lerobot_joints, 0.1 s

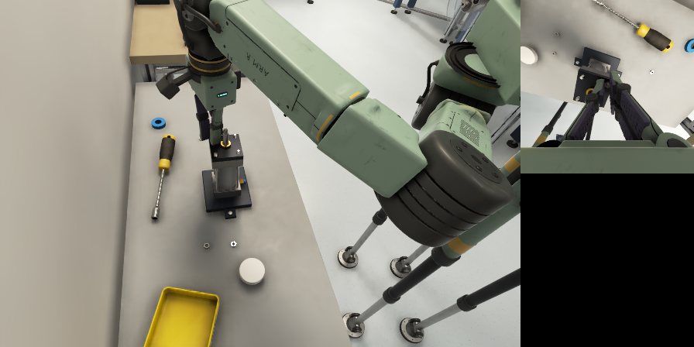R joints -67 107 75 104 69 99 -77, 678 92 163, 1 0 -100, 58 -81 1, 8. Torso joints 602. Base. Camera 575 513 584, 1 -63 -78, -99 -11 8
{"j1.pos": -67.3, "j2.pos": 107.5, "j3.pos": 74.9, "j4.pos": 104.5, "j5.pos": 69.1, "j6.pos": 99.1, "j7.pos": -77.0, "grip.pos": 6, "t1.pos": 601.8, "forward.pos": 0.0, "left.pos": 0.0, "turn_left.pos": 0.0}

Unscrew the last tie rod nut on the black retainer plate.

{"j1.pos": -68.1, "j2.pos": 110.7, "j3.pos": 77.3, "j4.pos": 104.3, "j5.pos": 66.4, "j6.pos": 96.0, "j7.pos": -100.2, "grip.pos": 5, "t1.pos": 601.8, "forward.pos": -0.1, "left.pos": 0.0, "turn_left.pos": 0.0}
